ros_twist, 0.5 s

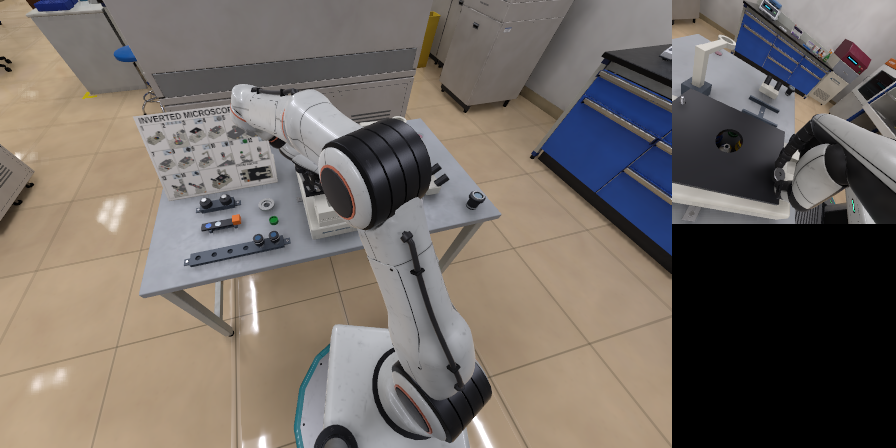R 566 267 889, 0 0 -100, 8 -100 0, 7, tips 14 45 177, 29 84 178, 9 64 98, -14 59 88, -31 58 80. Base. Camera 15 164 1434, 59 5 -80, 9 -100 0

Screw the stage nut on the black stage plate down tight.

twist: {linear: {x: 0.000, y: 0.000, z: 0.000}, angular: {x: 0.00, y: 0.00, z: 0.00}}
gripper: {position: 0.014}
thumb: {thumb_x: 0.004, thumb_y: -0.022, thumb_z: 0.002}
index: {index_x: -0.009, index_y: 0.020, index_z: 0.002}
middle: {middle_x: 0.000, middle_y: 0.000, middle_z: 0.000}
ring: {ring_x: 0.000, ring_y: 0.000, ring_z: 0.000}
little: {little_x: 0.000, little_y: 0.000, little_z: 0.000}
cmd_vel: {linear: {x: 0.000, y: 0.000}, angular: {z: 0.000}}
